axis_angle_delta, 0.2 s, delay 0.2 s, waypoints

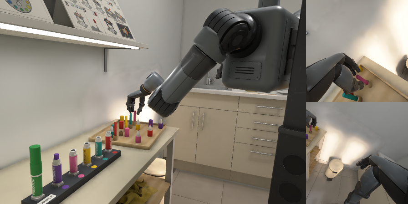R 380 -424 282, 0 -1 -100, 100 -1 0, 96, tips 17 -13 122, 29 106 123, 6 107 125, -18 107 121. L 655 54 87, 12 6 -99, -98 -15 -13, 27, tips 17 -25 124, 25 -68 125, 6 -69 124, -13 -40 67. Base. Camera -230 813 358, 69 -70 -18, -71 -71 4

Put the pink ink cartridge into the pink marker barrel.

right rotation: 0.59 0.08 0.80 0.6
left position: 0.0 0.0 0.0; rotation: -0.02 -0.01 -1.00 0.5; gripper: 1.9; thumb: 0.0 -0.5 0.1; index: 0.0 0.4 0.0; middle: 0.0 0.4 0.0; ring: 0.0 0.0 -0.1
base: 0.0 0.0 0.0
